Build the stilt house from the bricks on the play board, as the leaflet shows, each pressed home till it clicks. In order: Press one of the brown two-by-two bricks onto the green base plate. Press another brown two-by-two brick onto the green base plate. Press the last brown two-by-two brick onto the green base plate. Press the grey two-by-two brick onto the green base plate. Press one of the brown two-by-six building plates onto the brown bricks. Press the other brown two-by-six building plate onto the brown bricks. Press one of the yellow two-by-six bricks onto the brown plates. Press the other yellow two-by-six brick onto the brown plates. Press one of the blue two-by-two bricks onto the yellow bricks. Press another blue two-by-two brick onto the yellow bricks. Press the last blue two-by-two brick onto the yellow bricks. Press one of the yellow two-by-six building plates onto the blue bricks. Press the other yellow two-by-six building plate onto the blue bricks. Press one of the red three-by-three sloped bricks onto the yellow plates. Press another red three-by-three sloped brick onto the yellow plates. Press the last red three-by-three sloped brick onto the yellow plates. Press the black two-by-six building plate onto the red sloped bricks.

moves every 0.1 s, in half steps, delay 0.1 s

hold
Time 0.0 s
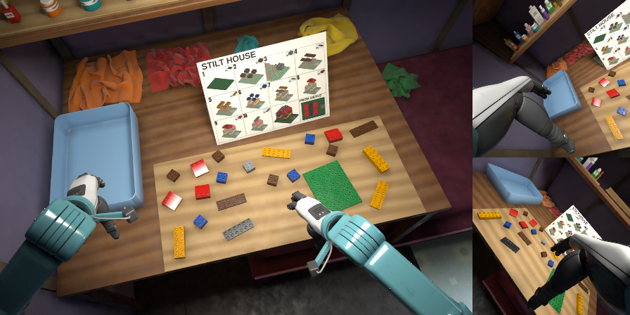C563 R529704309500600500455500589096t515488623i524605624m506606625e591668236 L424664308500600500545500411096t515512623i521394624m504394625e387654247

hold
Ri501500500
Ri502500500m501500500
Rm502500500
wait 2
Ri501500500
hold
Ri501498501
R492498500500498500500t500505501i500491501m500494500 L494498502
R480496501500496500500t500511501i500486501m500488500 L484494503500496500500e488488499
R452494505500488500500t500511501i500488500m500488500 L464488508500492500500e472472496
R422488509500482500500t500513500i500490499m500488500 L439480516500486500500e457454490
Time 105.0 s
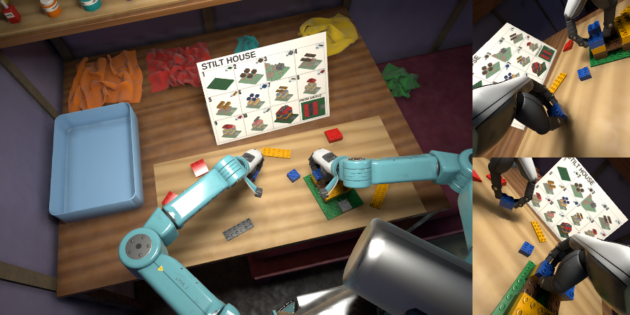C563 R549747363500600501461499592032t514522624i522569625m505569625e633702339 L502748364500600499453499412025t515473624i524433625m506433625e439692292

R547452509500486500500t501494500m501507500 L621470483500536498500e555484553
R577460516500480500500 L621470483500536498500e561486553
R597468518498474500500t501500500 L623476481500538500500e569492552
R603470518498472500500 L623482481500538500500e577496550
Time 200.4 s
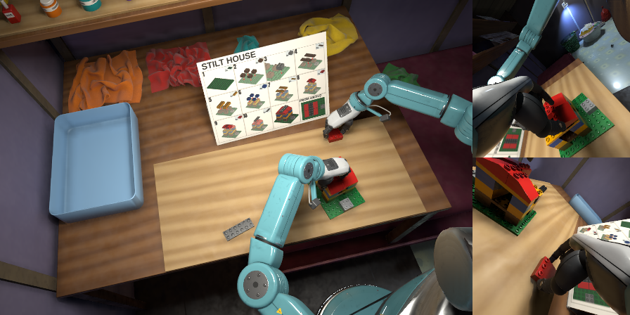C563 R569761405500600500403500474028t516517624i515573625m506545563e649703374 L557735351515599507411516457031t515485624i515422626m506457572e503703274

hold
hold
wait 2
Rt501526494 L502510496
L502520492
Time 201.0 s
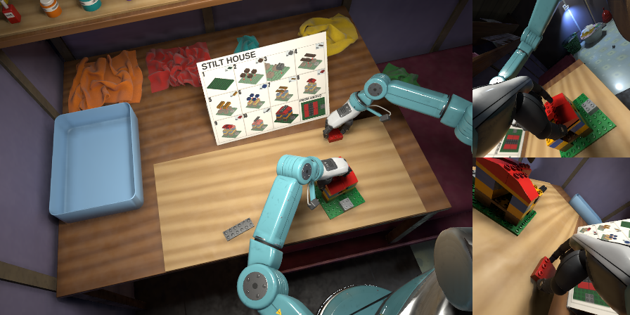C563 R569761405500600500403500474027t516517624i515573625m506545563e649703374 L557735351516599507411517458037t515489624i515418626m506457574e503703274

L502522494
L502518500
L504512504
L506506504
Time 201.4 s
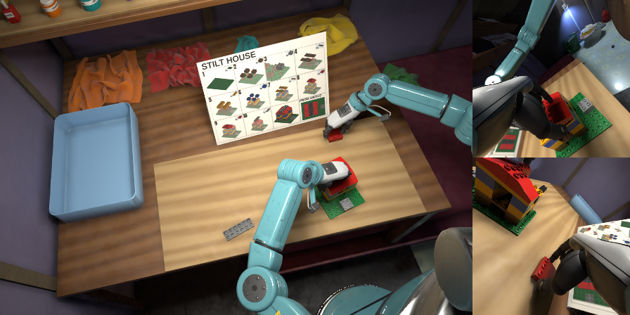C563 R569761405500600500403500474027t516517624i515573625m506545563e649703374 L557739350516599507411517458037t515489624i515418626m506457574e503706273

L508502504
L506500504
L504500506
L500500506
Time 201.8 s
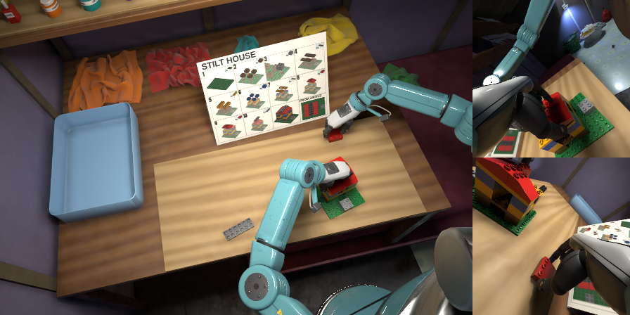C563 R569761405500600500403500474027t516517624i515573625m506545563e649703374 L559740350515599507411517458037t515489624i515418626m506457574e504706274

hold
L498500504
L498502506
hold
